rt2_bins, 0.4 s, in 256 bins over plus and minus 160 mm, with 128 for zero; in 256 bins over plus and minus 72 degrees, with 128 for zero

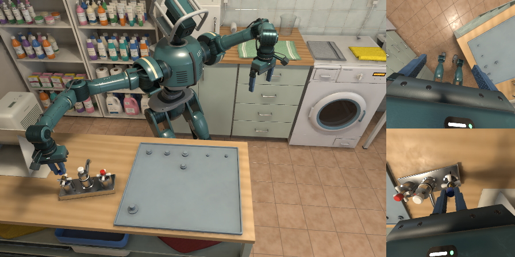R 184 -753 1002, -1 0 -100, -55 -84 0, 19. L 494 86 1191, 0 0 -100, 0 -100 0, 110. Base. Camera 1053 -779 1837, -56 48 -68, 66 75 -2

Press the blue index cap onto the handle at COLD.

0 128 127 125 128 128 128 239 128 128 128 128 128 128 0 128 128 128
